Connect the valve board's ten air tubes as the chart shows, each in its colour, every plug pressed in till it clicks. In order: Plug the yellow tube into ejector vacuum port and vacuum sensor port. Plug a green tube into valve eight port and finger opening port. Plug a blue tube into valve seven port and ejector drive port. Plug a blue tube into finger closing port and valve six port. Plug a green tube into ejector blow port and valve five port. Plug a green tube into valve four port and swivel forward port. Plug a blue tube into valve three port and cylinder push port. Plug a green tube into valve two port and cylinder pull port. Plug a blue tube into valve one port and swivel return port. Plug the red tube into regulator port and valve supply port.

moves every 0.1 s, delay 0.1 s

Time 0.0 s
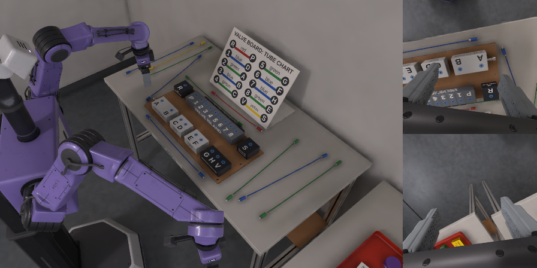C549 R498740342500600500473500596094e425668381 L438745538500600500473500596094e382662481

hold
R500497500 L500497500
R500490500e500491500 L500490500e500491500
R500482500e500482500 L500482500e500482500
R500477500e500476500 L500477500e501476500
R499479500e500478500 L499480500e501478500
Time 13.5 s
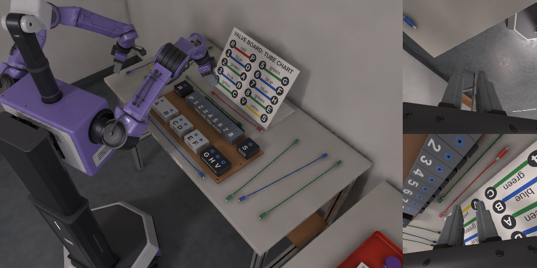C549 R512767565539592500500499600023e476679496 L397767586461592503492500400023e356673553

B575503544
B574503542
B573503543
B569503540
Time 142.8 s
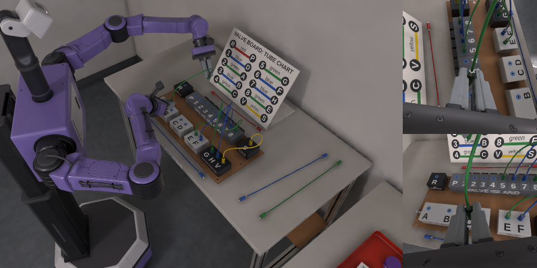C549 R465755510552556564578500437012e456716394 L504755548524575438407500464012e406712580

R499513515508512493500 L503512485479486490500
R499518515508512493500 L503517486480486489500
R499527515508512492500 L503527486481487489500
R500539514507512493500 L503538487483488489500
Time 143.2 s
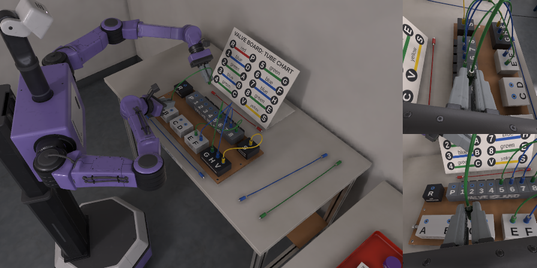C549 R465759515564547561569500428012e457720404 L505759544540558429413500451012e399721586

R501551513505510494500 L504551487486490491500
R504559511504507495500 L505559488489492492500
R509558512503505496500 L508559485492494495500
R514552514 L511553482495495496500
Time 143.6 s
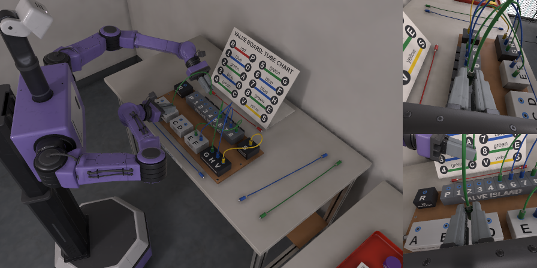C549 R466773519572540556562500421012e456728414 L506772540551543426418500443012e396733586

R517539515 L514541479
R517528514 L514528480
R513516510500500500500 L510517485499499499500
R508508506
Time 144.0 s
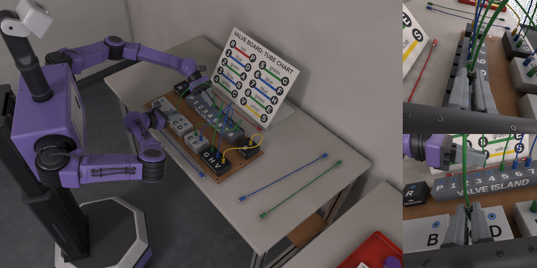C549 R471785523574537556560500420012e454735418 L510785535555539426420500440012e400740581

hold
hold
hold
hold
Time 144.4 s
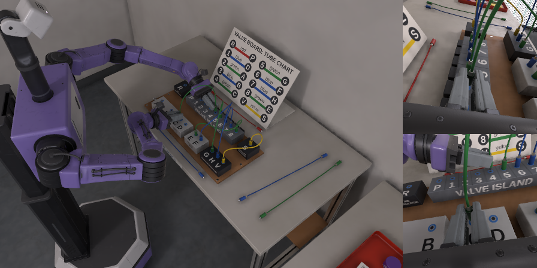C549 R472786524574538556560500420012e454736419 L511786533555538426420500440012e400741581

hold
hold
R500499500499501501500 L501500500
R500499499499501502500
R500501500 L501502500
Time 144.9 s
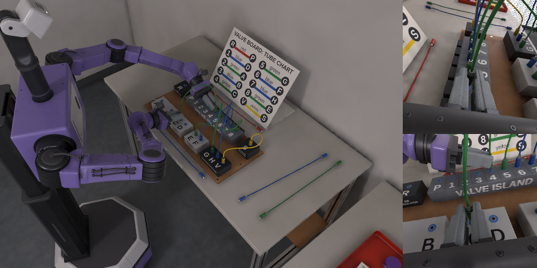C549 R472786524574538555560500420012e454735419 L511786533555538426420500440012e401741580

R500503499 L501503499
R500505500 L500505499
R499506500 L500506499
R500507500 L500508500
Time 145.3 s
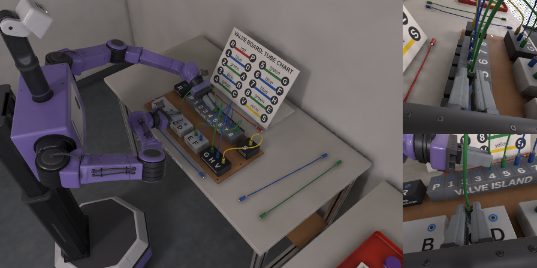C549 R472787524574539555559500419012e454736419 L511787533555538426420500440012e401741580

R500507500 L500509500
R500510500 L500511500
R500512500 L500513500
R500514500 L500516500
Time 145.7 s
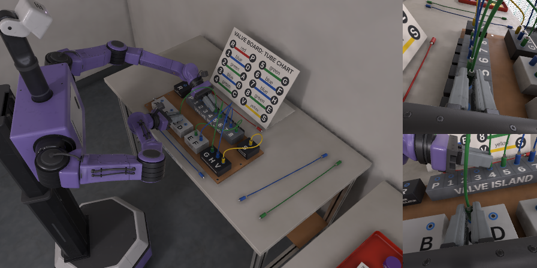C549 R472788524575538555559500419012e454737419 L511788533556537426420500440012e401743579

R500515500 L500518500
R500515500 L500517500
hold
hold
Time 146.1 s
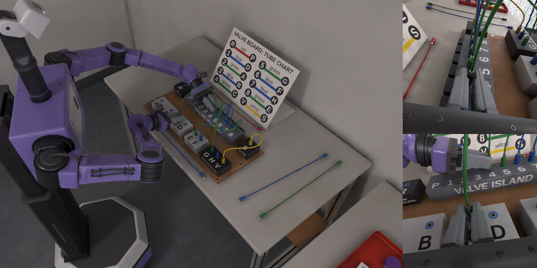C549 R472790524575537555559500419012e453738420 L511790533557536426420501440012e401744578

hold
R500506500 L500507500
R500502500 L500502499
R499500500 L500500499
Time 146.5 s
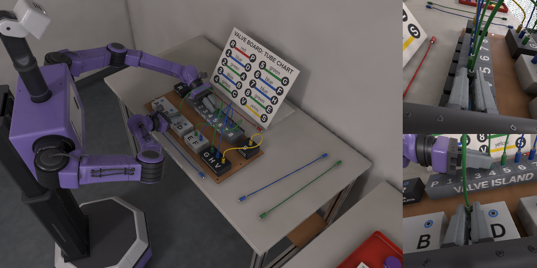C549 R472790524575537555559500419012e454738420 L511790533556536426420501440012e401744579

R499498499 L500498500
hold
R499498499
hold
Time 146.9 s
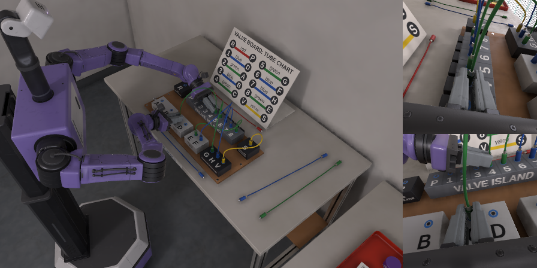C549 R472790524574539555559500419012e454737419 L511790533555538426420500440012e401743579

hold
R499499499 L500499500
R500500500500501500512 L500500499500500500512
hold
L500501499
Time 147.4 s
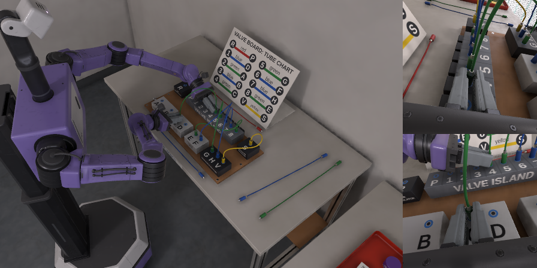C549 R472790524574540554559500419024e454737419 L511790533555538426420500440024e401743579

hold
R499500499 L500501501
R493495494 L495495507501500500500
R485486489500499500500 L489486514502500501500
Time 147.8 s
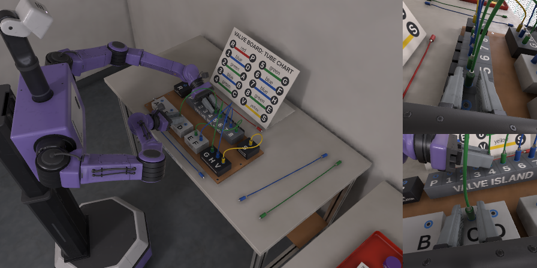C549 R472790524574540554559500419024e454737419 L511790533555538426420499440024e401743579

R481472484498499502500 L486471519504501503500
R480458483497499504500 L485457520506502505500
R484444485495498506500 L489443517509503507500
R489436487494498508500 L493435512512504509500e498446512
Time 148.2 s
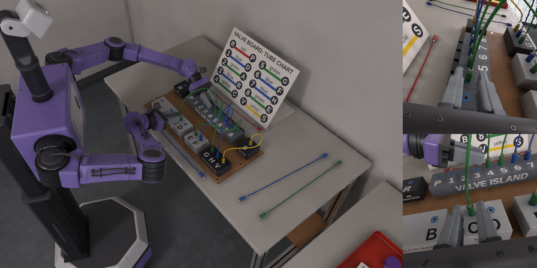C549 R467782520573542554559500420024e456730415 L508782538553543427419500441024e397735585

R493438488492497509500 L497437508516505511500
R495445488491496511500 L500444506519505513500
R496457487490496512500 L501457506521506514500
R497466487489496513500 L502467507523506514500
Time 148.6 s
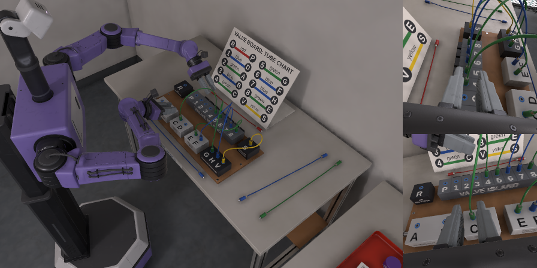C549 R464765516567553552562500421024e457719409 L507764541545558432416500445024e400719585

R497475487489496514500 L503476507523506514500
R497481487489496514500 L503481507524506514500
R497486486489495513500 L503485507524505514500
R497489486489496513500 L502488507524505514500
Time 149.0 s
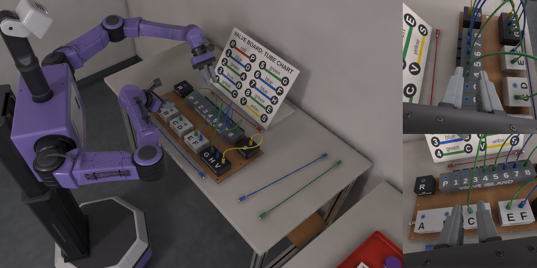C549 R464757512557567548565500424024e457714405 L507757543531578445413500451024e408708577

R497491485488495513500 L502491506524506513500
R497493485488496513500 L502493506525506513500
R497494486488496513500 L502495507525506512500
R496496486488496513500 L502495507525506512500
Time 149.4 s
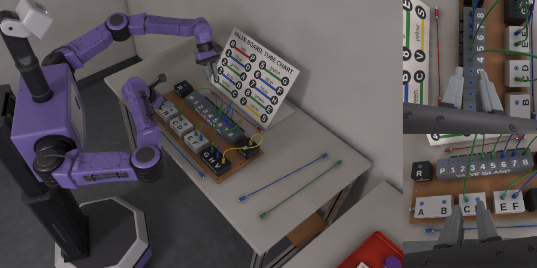C549 R463754508545579542568500427024e456711403 L508755545517592465410500456024e416702565

R497496486488496512500 L502496507525506511500
R496498485488496512500 L502497506525506511500
R497499486489496511500 L502499505523506510500
R498499488490497510500 L501500504520505508500
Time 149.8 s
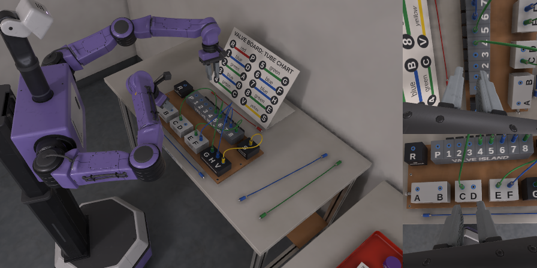C549 R462754504533588533571500430024e456709402 L509753547505599488408500461024e423701551

L501500502514504506500
R499500496496499504500
hold
hold
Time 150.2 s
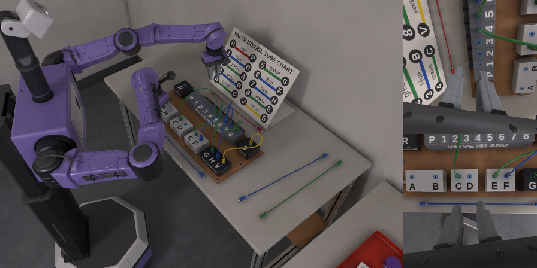C549 R461753501526592528573500431024e456708403 L509753548499600503406500465024e426704542

hold
hold
B501500500
B505500496
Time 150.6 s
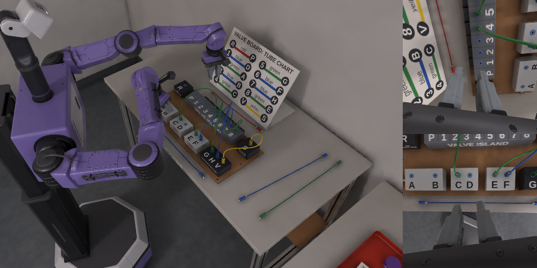C549 R461753501526593527573500431024e456708403 L509753548498600504406500465024e426705541

B514500489
B526500481
B537499477
R505502499 L505503499 B546499472
